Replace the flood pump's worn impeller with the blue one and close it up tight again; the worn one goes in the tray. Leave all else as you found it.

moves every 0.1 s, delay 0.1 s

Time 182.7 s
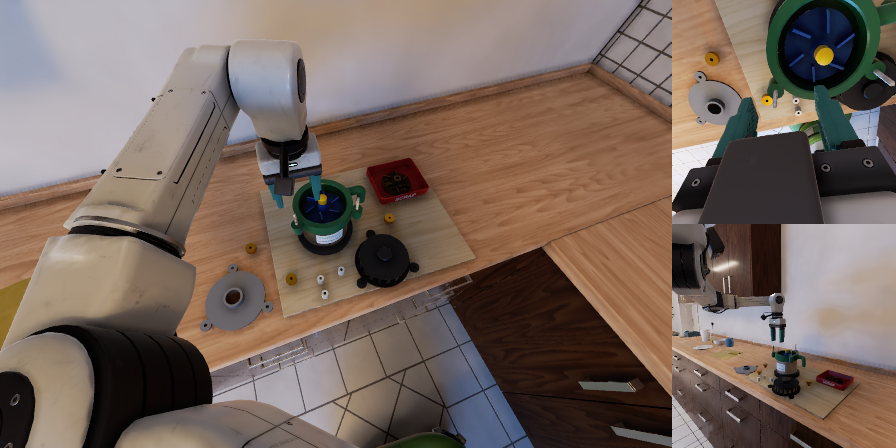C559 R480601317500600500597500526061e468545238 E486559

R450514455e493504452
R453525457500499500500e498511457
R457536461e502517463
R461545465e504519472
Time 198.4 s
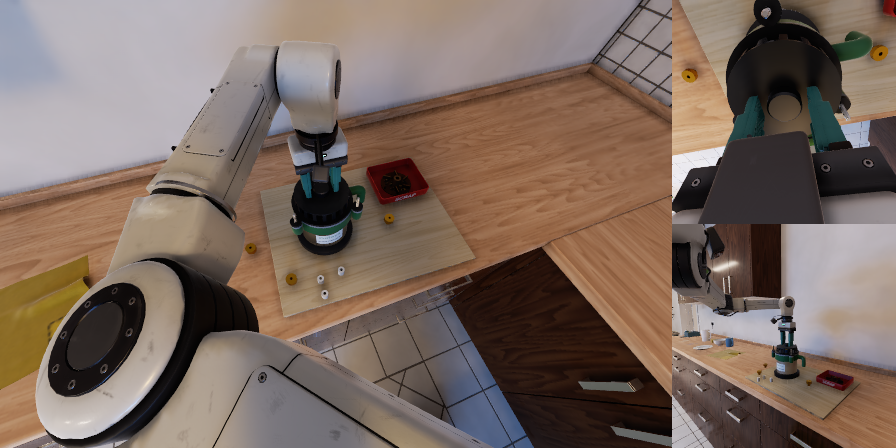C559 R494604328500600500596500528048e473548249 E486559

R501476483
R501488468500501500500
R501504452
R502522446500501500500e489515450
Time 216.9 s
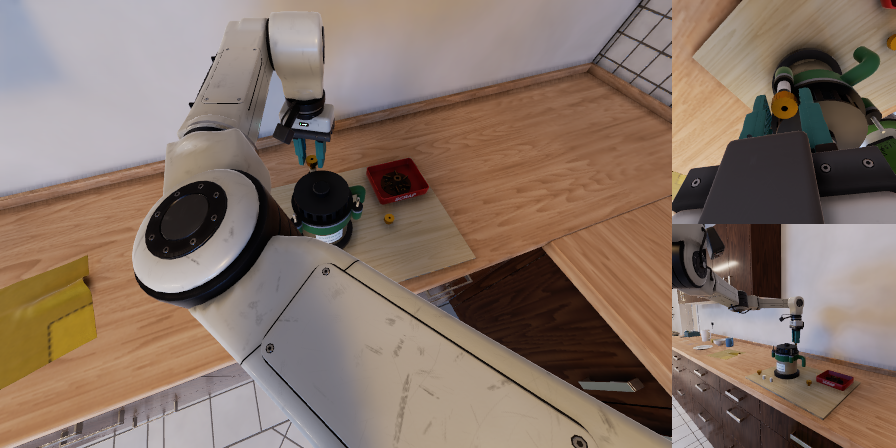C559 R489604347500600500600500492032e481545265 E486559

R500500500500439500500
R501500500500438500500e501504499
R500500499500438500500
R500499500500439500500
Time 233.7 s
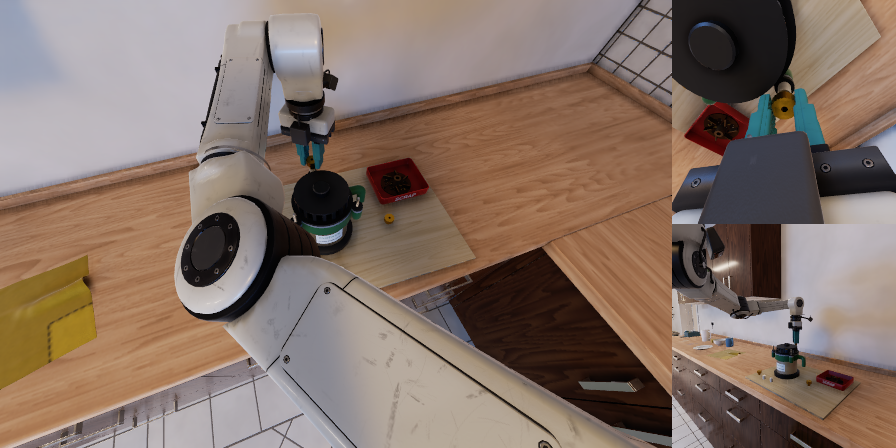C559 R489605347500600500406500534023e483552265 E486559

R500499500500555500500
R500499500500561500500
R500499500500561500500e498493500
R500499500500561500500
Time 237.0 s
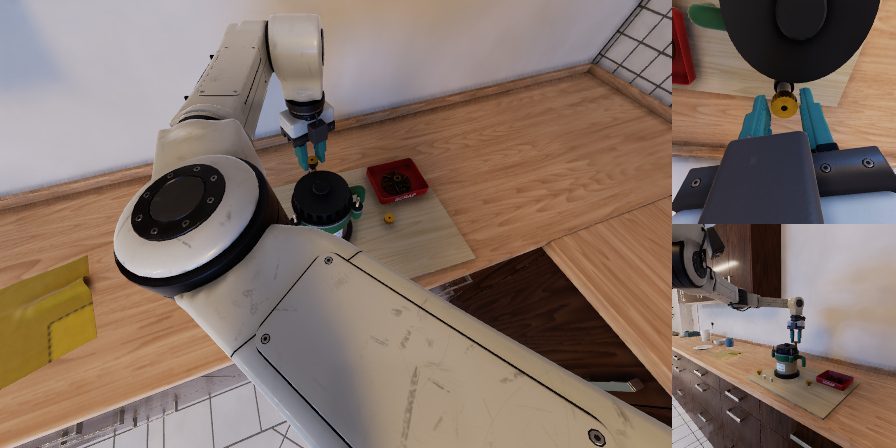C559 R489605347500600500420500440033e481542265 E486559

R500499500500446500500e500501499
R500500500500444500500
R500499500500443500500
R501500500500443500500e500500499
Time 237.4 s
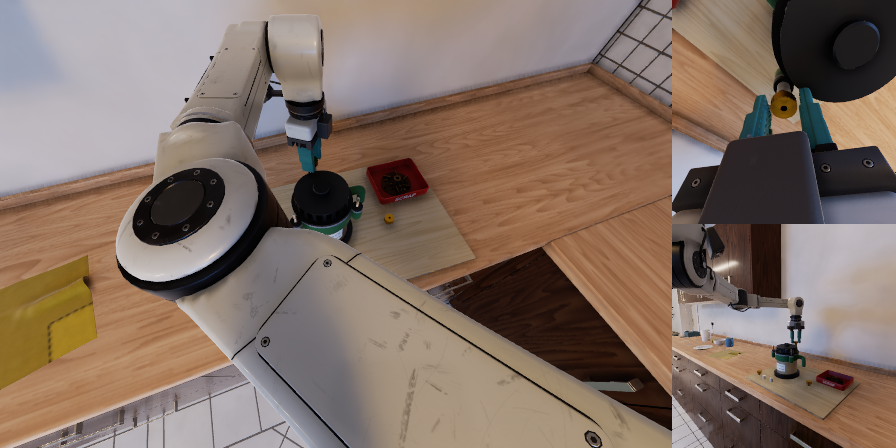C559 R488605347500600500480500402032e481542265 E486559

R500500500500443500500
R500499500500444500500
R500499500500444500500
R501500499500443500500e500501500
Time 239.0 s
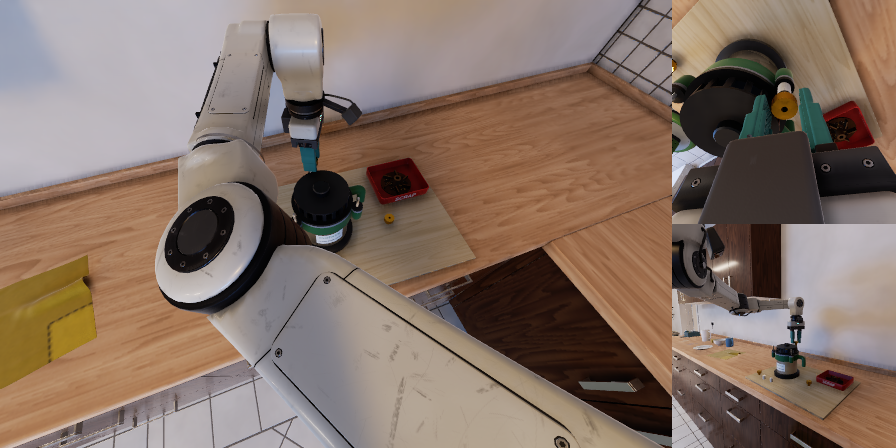C559 R488605347500600500502500600032e482549265 E486559

R501500500501443500500e501506501
R501500500500447500500
R500500500500467500500
R500500500500487500500
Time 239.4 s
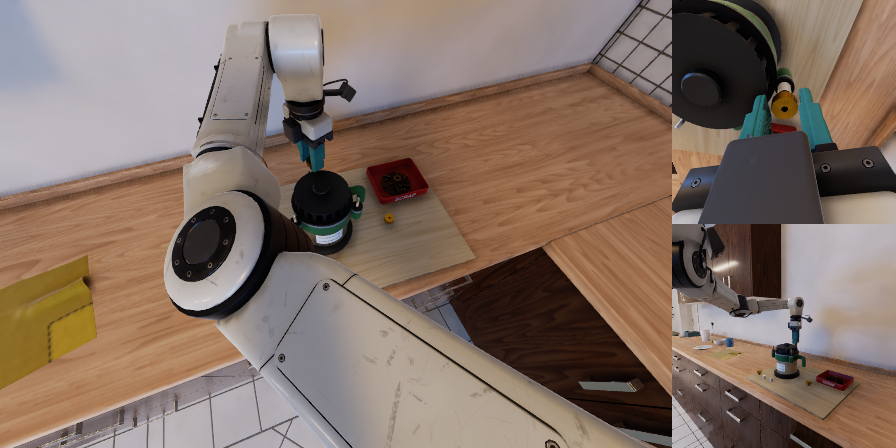C559 R489605347500600500429500570032e483551265 E486559

hold
hold
R500499500500501500468
hold
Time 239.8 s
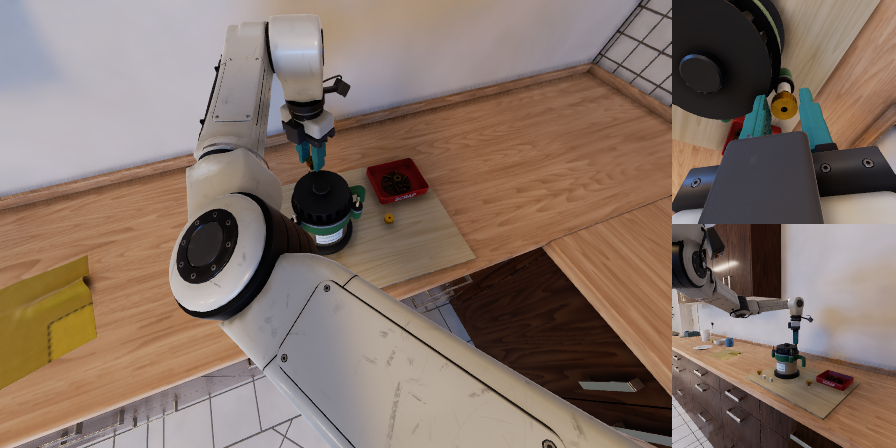C559 R488605347500600500421500562032e483551265 E486559

hold
hold
hold
hold
R500500500500503500500
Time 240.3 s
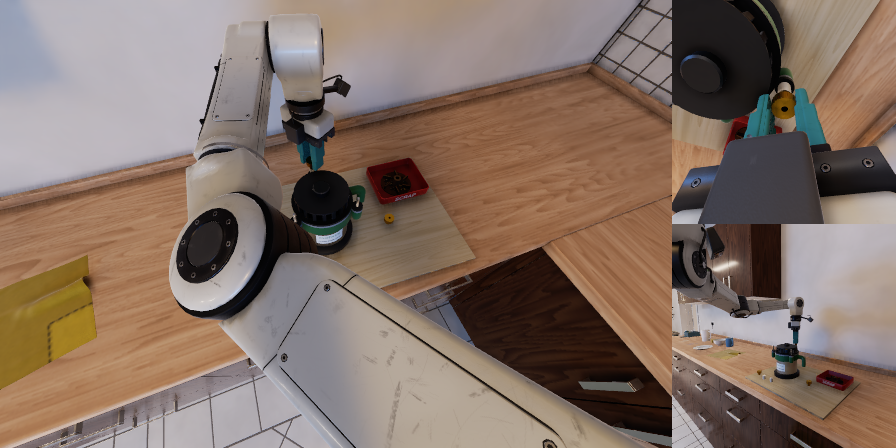C559 R489605347500600500422500562025e483551265 E486559

R500500500500522500500e498495499
R500500500500543500500
R500500500500553500500
R500500500500555500500e498494498
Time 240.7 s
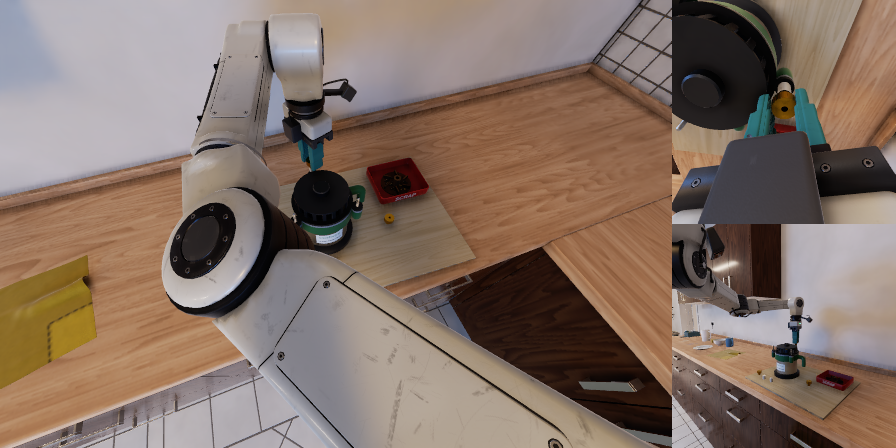C559 R489605347500600500445500583025e483550265 E486559

R500500500500556500500
R500500500500556500500
R500500500500555500500
R500500500500555500500e498494498
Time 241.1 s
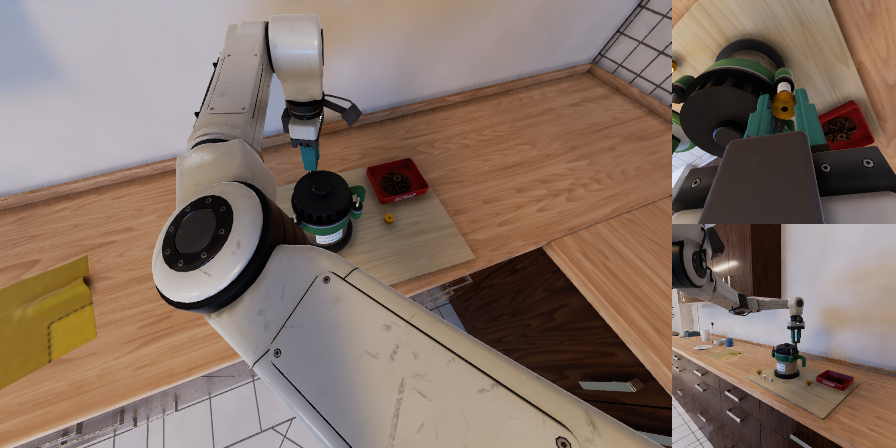C559 R489605347500600500522500597025e482548265 E486559

R500500500500555500500
R500500500500555500500
R500500500500556500500e499496499
R500500499500556500500
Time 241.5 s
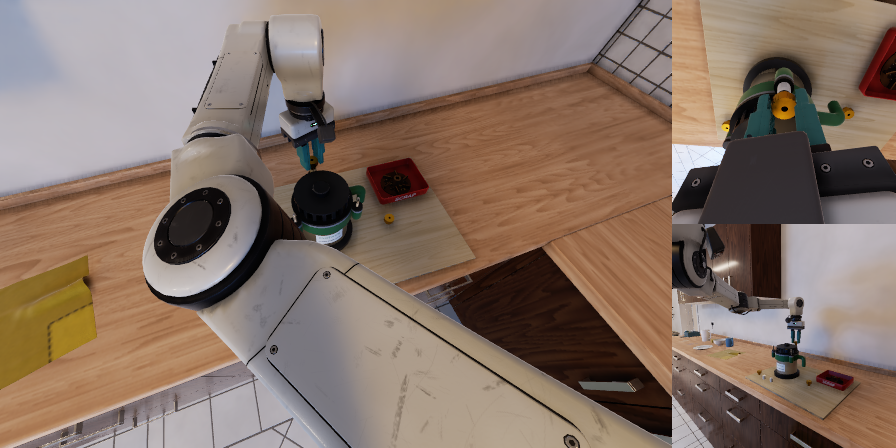C559 R489605347500600500580500560025e482546265 E486559

R500500499500555500500
R500500499500555500500e499496501
R500500499500555500500
R500500500500555500500
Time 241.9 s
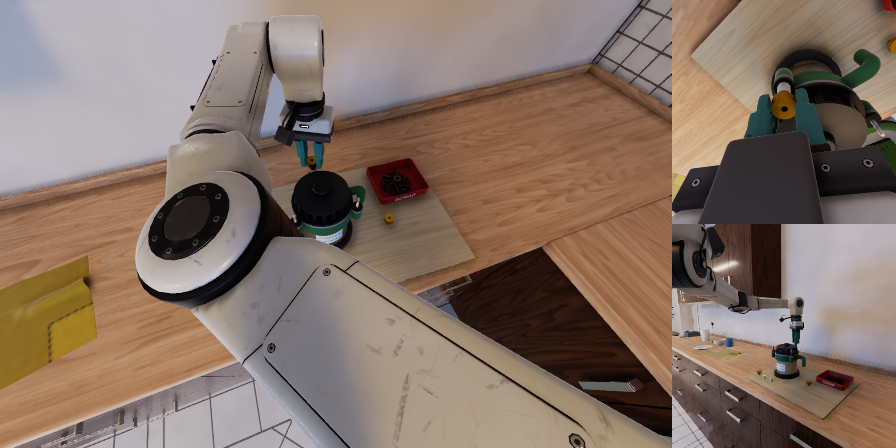C559 R489605347500600500596500473025e481545265 E486559

R500500500500556500500e499496500
R500500500500556500500
R500500499500555500500
R500500499500552500500e499496500
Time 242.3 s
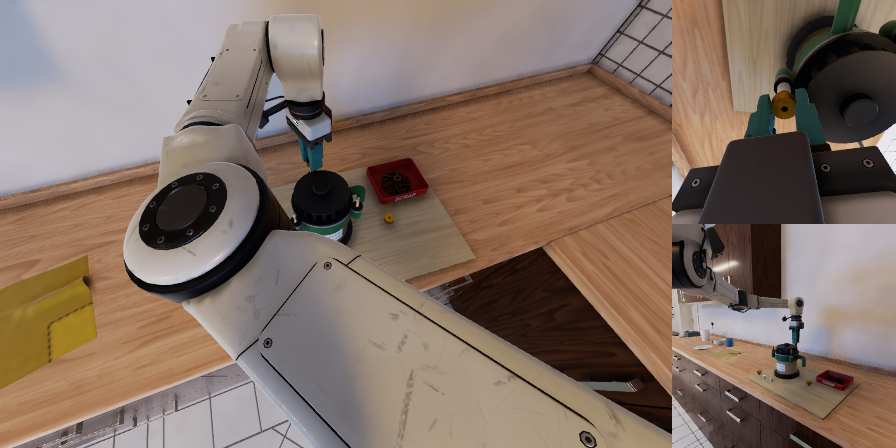C559 R489605347500600500547500411025e481543265 E486559

R500500500500533500500
R500500500500513500500
hold
hold
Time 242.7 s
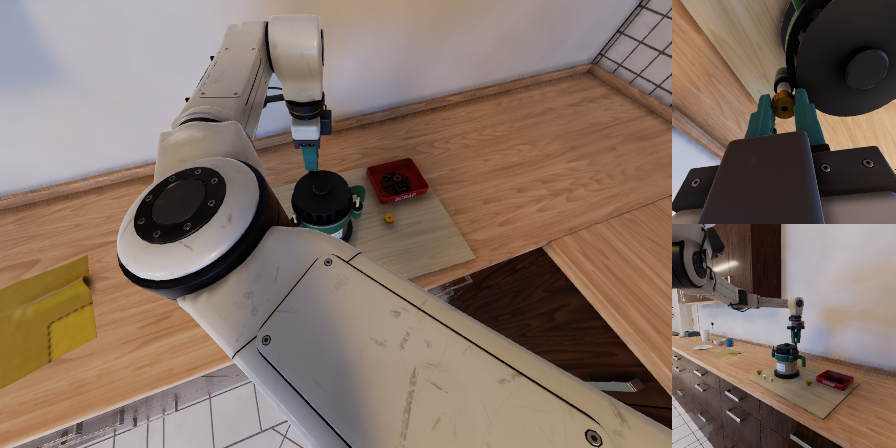C559 R489605347500600500498500400023e481542265 E486559

R500500500500524500500
R500500500500545500500
R500500500500536500500
hold
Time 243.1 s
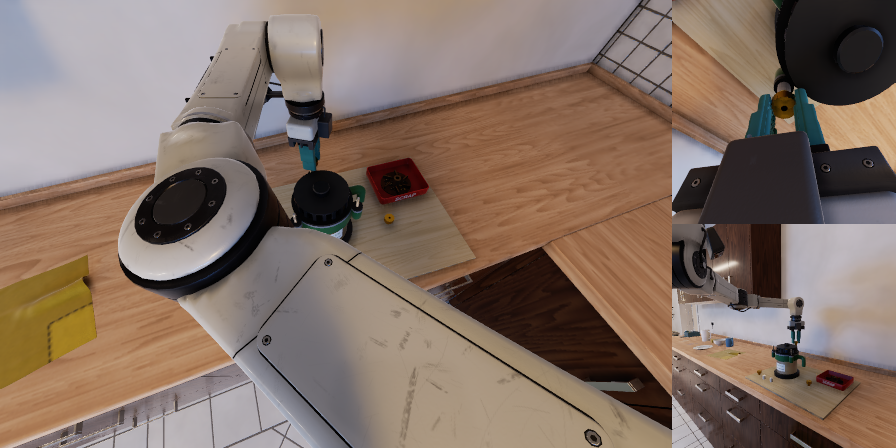C559 R488605347500600500467500405023e481542265 E486559

hold
R501500499500502500500
hold
hold
R501500499500516500500e499496499
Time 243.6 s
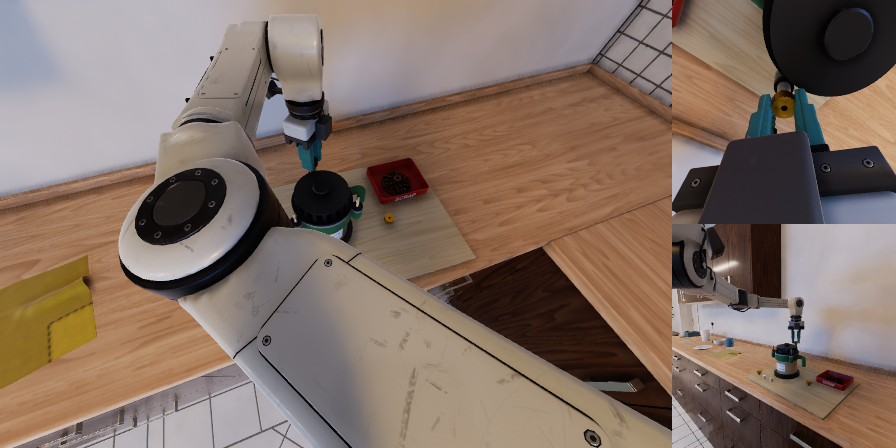C559 R488605347500600500457500410023e481542265 E486559

R501500499500531500500
R501500499500537500500
R500500499500536500500
R500499500500524500500
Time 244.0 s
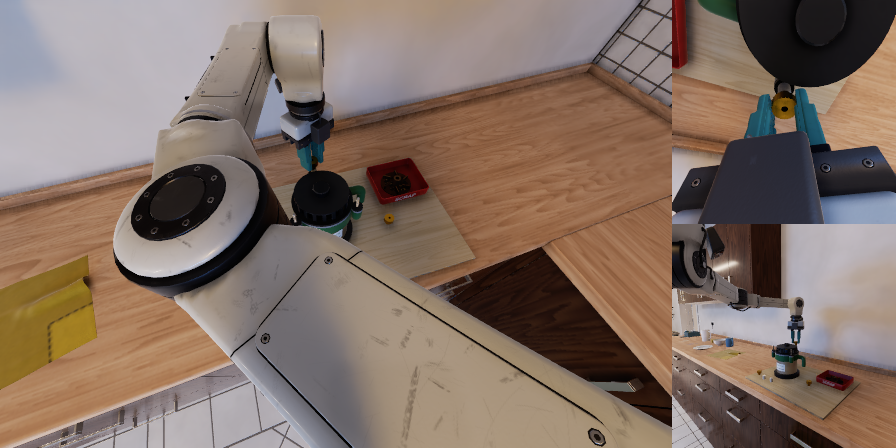C559 R489605347500600500426500433025e481541265 E486559

hold
hold
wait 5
R500498499500501500513
hold
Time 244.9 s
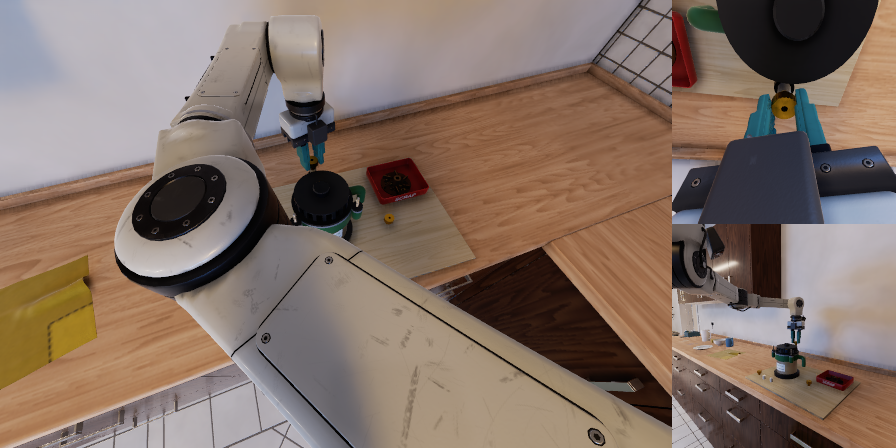C559 R489605347500600500417500444025e481542265 E486559

hold
R500499500
hold
hold
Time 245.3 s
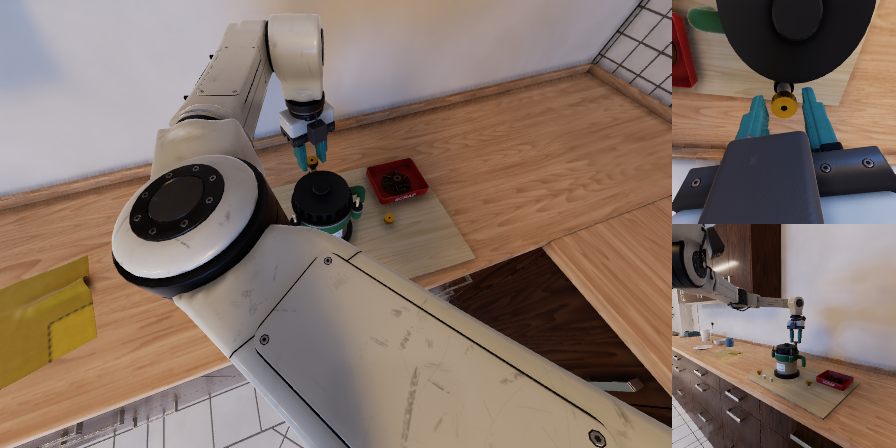C559 R489605347500600500417500445038e481541265 E486559

R500493499500498500500
R500481499500496500500
R502474494500488500500e494485495
R506476485500476500500e489486486
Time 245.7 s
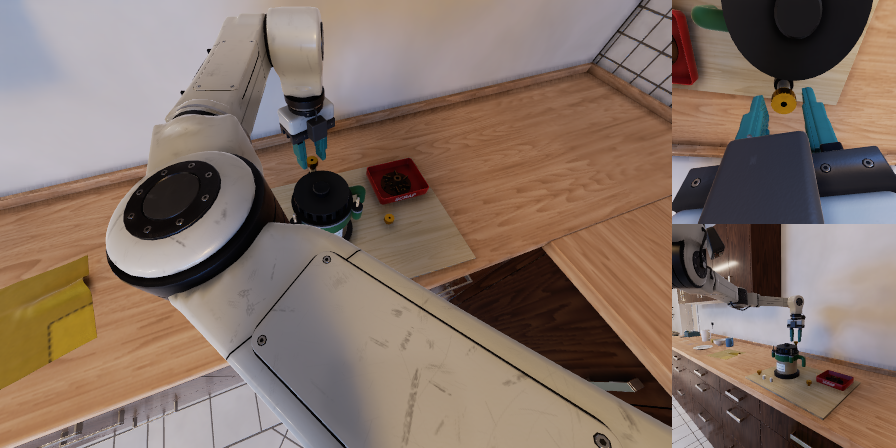C559 R489601347500600500418500442038e480540265 E486559

R510484471500465500500
R515492456500458500500
R518498446500454500500
R520500443500453499500e481508455
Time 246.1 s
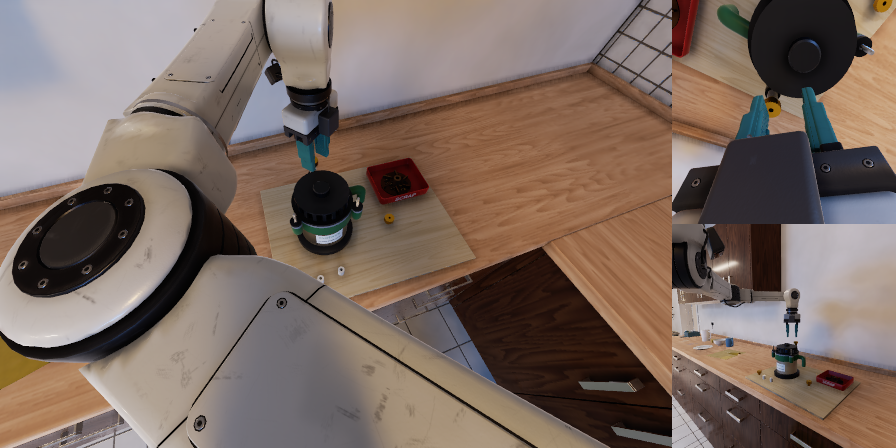C559 R492594336500600500453500412038e474537255 E486559

R520502442499452499500
R519506444499450499500
R518512449499448499500e493519462
R515524459499446499500e498525469
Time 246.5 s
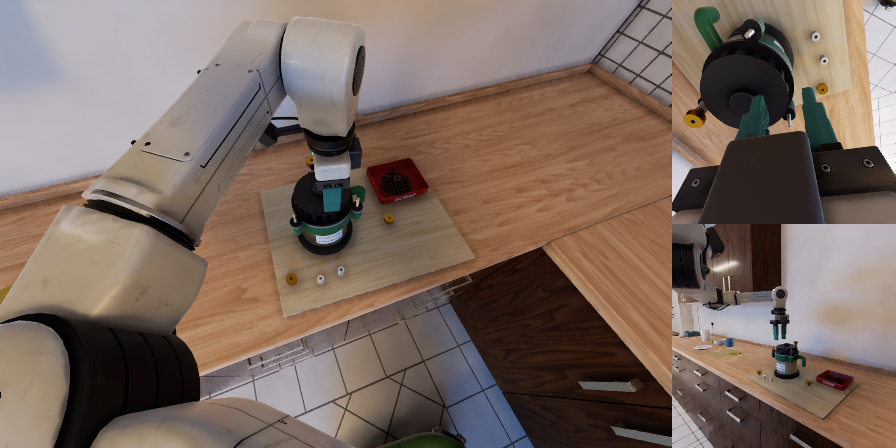C559 R500595312500600501521501402038e467542236 E486559

R511538469499446499500e503533474
R506552483499446500500e508541482
R503559493500447500500e514546489
R501563498500448500500e517547490
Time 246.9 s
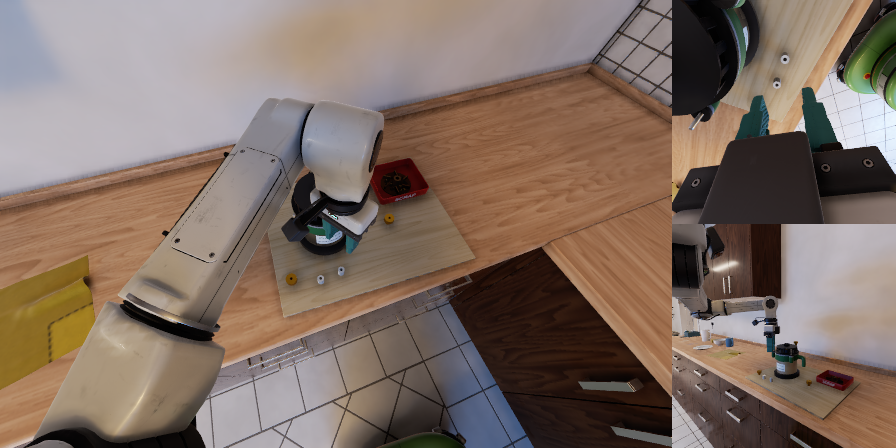C559 R505610299500600500584500446038e468555225 E486559

R500560499500452500500
R501549499500461500500
R501534500500472500500
R500517500500486500500
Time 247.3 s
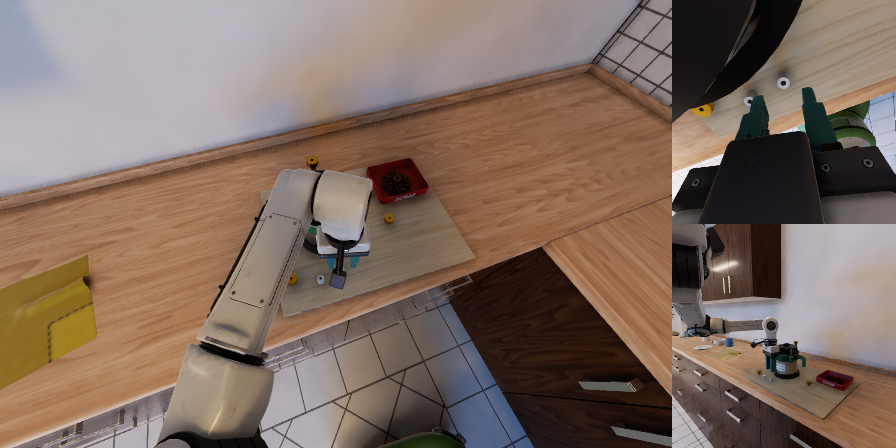C559 R505635298500600500599500512038e475574221 E486559

R500505500500496500500
hold
hold
R500507500500500500496
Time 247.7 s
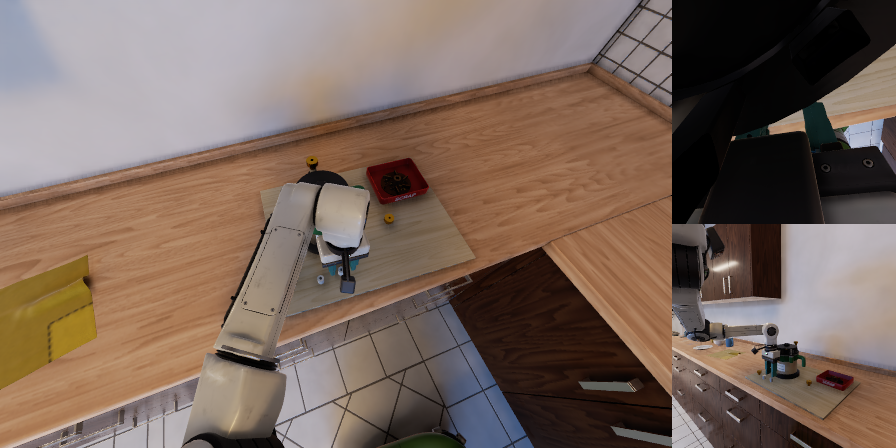C559 R505639298500600500597500525038e477577220 E486559

R499514501
R500517501
R500516500
R500510500
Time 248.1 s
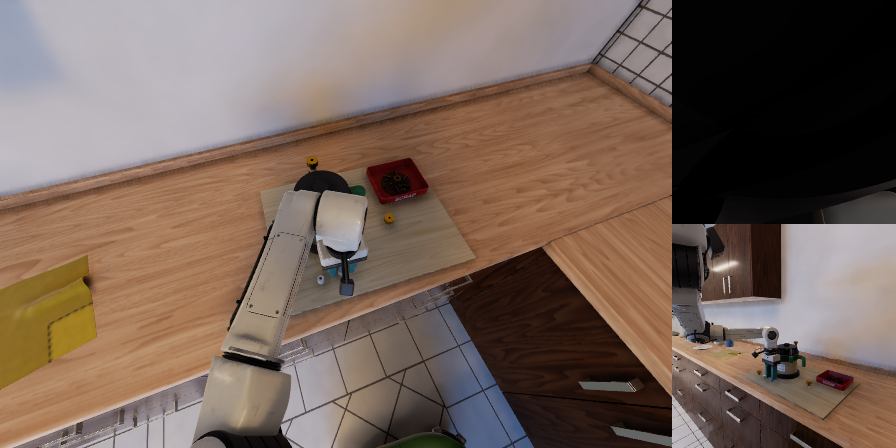C559 R505645298500600500597500525034e479579220 E486559

hold
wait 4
R500500500500500500466
hold
hold
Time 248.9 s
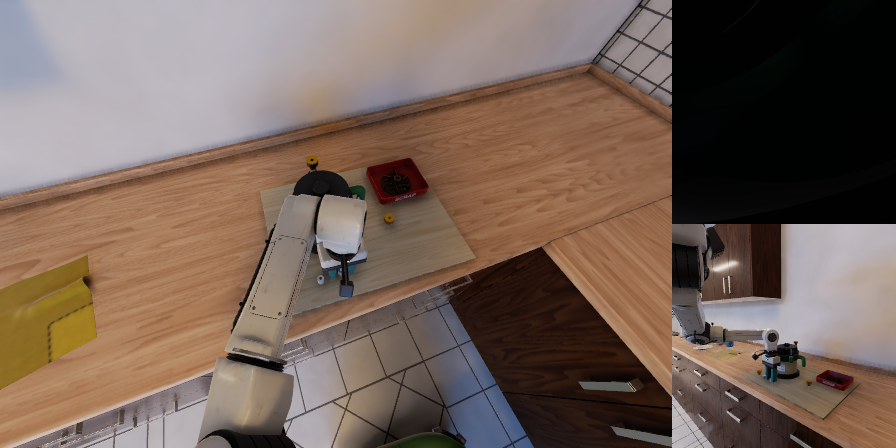C559 R505647298500600500597500525034e479581220 E486559

hold
hold
hold
hold
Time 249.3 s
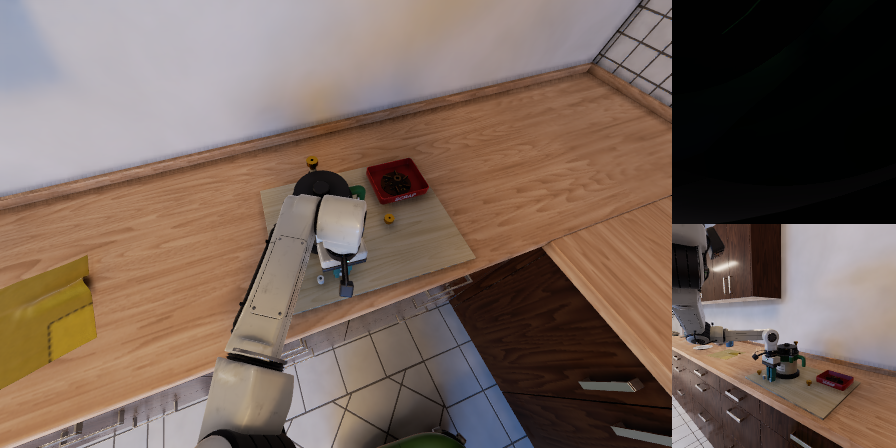C559 R505647298500600500597500525015e479581220 E486559

hold
R500491499
R500477499
R501459503500495500500e490484506
R503444510500486500500e490481515
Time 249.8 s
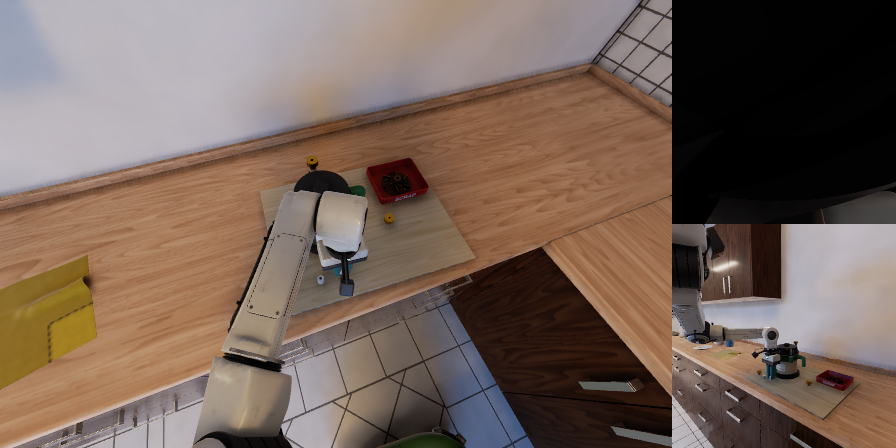C559 R505643298500600500597500525014e478579220 E486559

R506436516500476500500e492481524
R507435520500468500500e489469532
R509442528499462500500e487456540
R513453537500455500500e497464547
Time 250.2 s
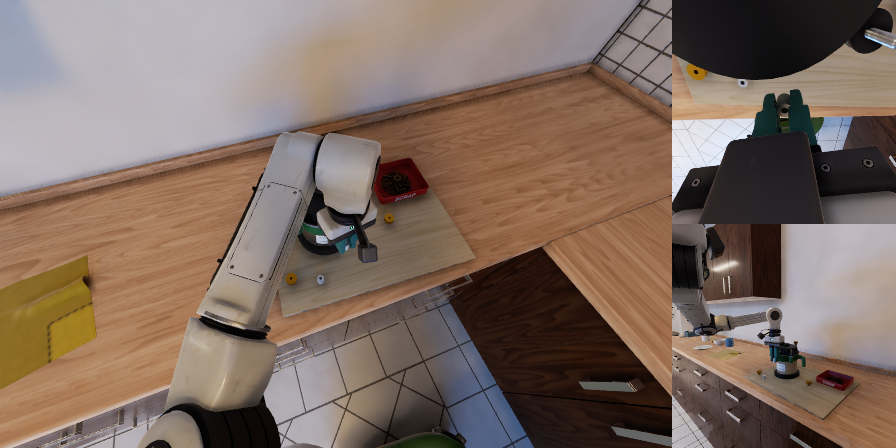C559 R507617304500600500584500554014e474569229 E486559

R515467541500453500500e507477547
R513482537500459500500e509482540
R509492528500470500500e507488527
R505498514501485500500
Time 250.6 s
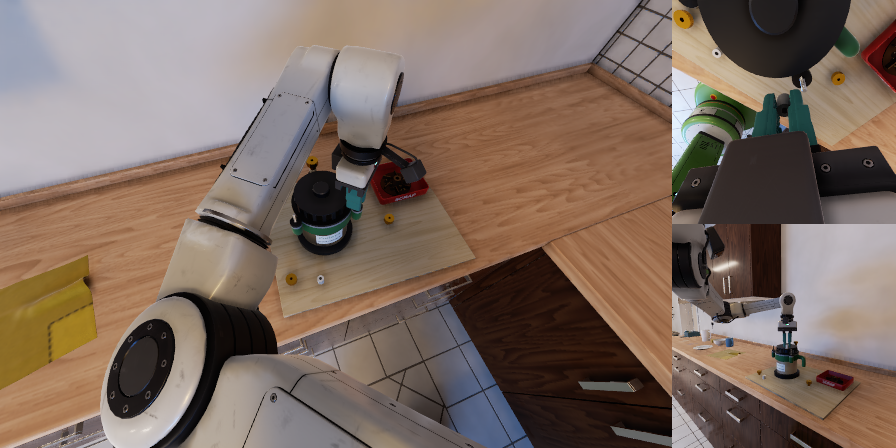C559 R512603320500600499536501593014e475557248 E486559

R502499504
R500500500
R500500500500500500500
hold
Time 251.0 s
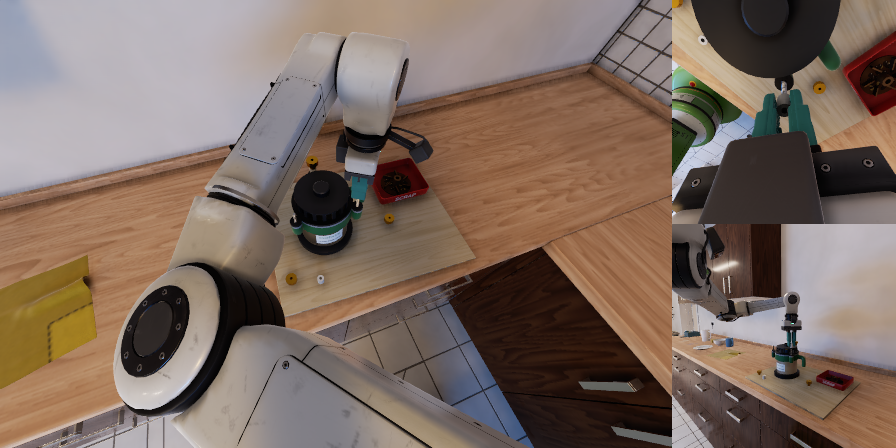C559 R514602324500600500523500597014e476556251 E486559

R500503500
R500507500
R500509499
R500509499
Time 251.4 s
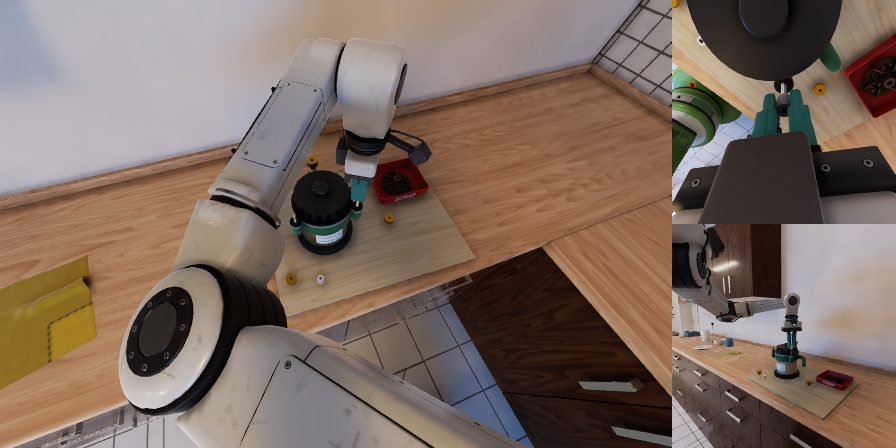C559 R514604324500600500523500597014e476556251 E486559

R500510500
R500512500
R500512500
R500512500
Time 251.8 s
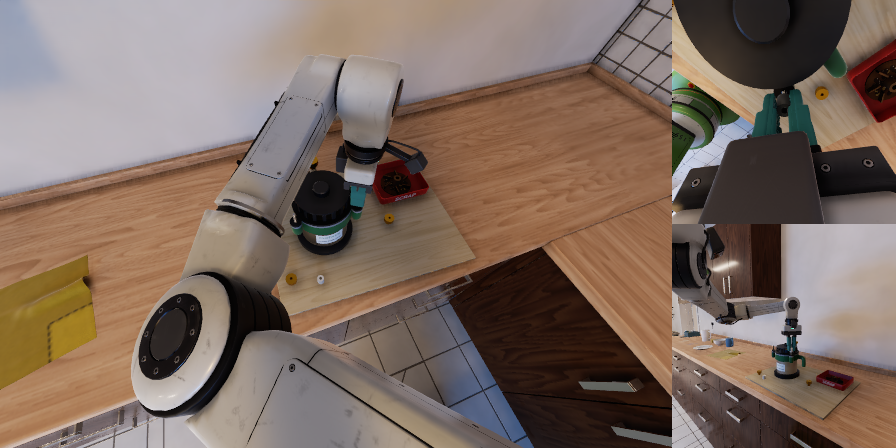C559 R514609324500600500523500597014e477559250 E486559

R500508500
hold
hold
R500500499500500500528
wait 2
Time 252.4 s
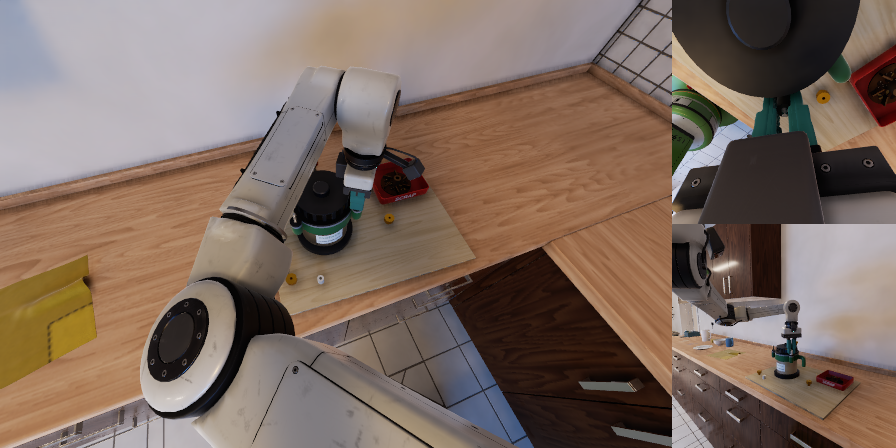C559 R514611323500600500523500597014e477561250 E486559

R501499500
hold
hold
R500499500
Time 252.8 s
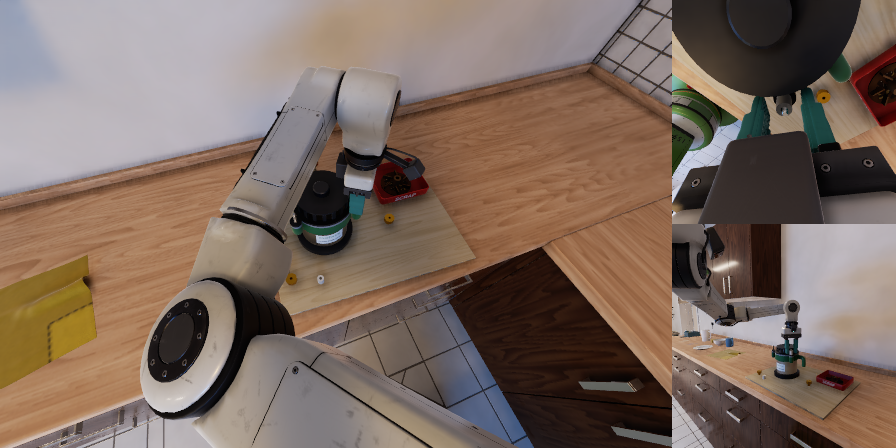C559 R514611323500600500523500597035e477561250 E486559

R500488500e497491501
R500474500e496484504
R506468502e497481509
R513472506e498475514
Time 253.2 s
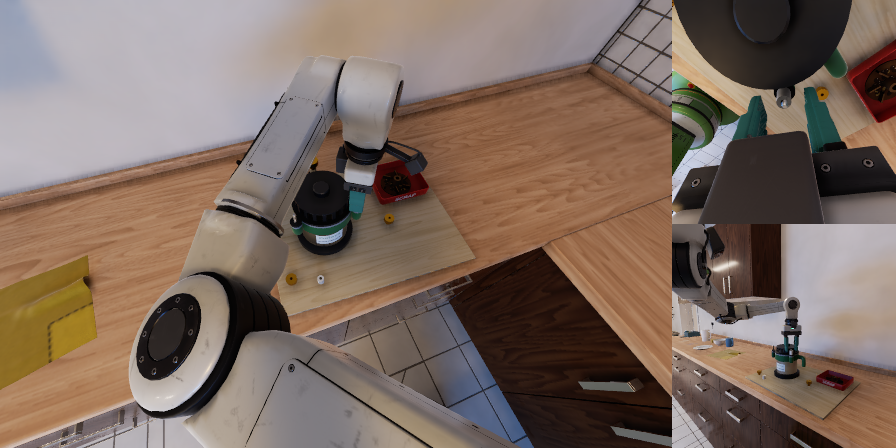C559 R514606323500600500523500597042e477558250 E486559

R524492511500507500500e505483520
R533515515500517500500e514498525
R537539516500529500500e519513524
R534552515500538500500e521519521
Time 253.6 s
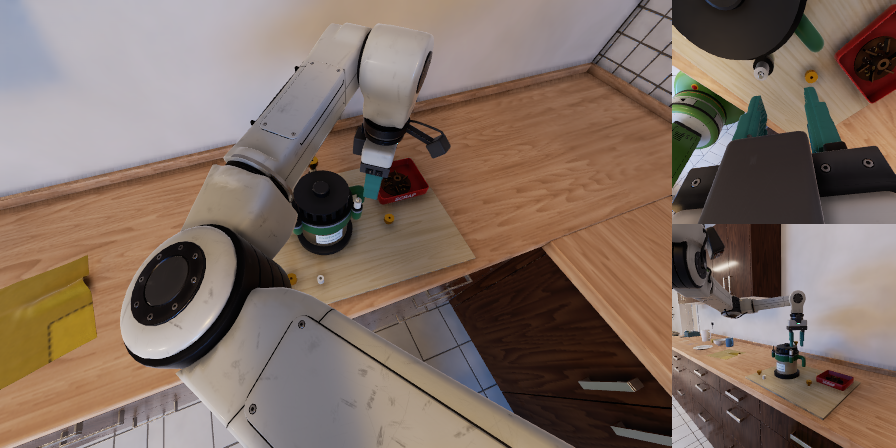C559 R523603328500600500534500594042e479552259 E486559

R529560513500545500500e522527515
R525562511500548500500e523527513
R517554507500543500500e517521508
R509541503501535500500e510513504
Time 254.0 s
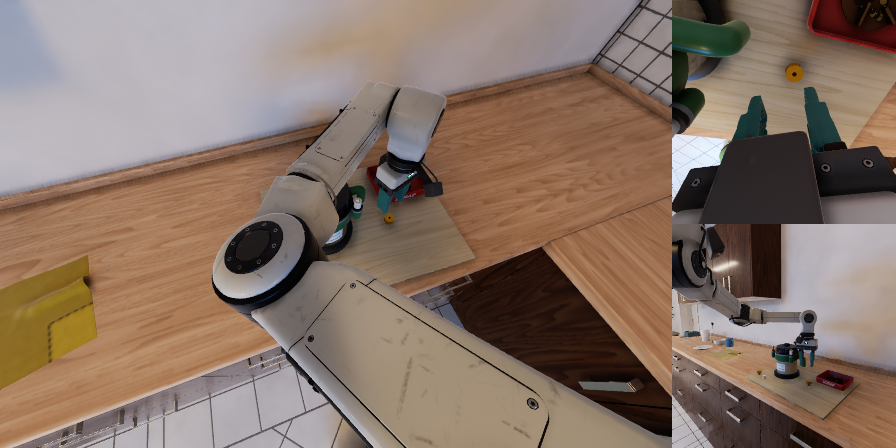C559 R536627333500600499583501556042e489562266 E486559

R503523501501522499500
R500508500
R499501500500502500500
hold
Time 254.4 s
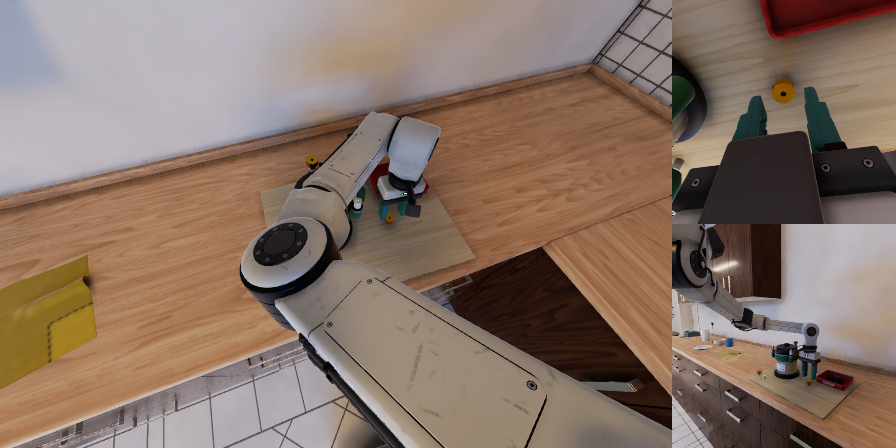C559 R538638334500600500597500525042e491565267 E486559

hold
R500506500
R500513500
R500516500
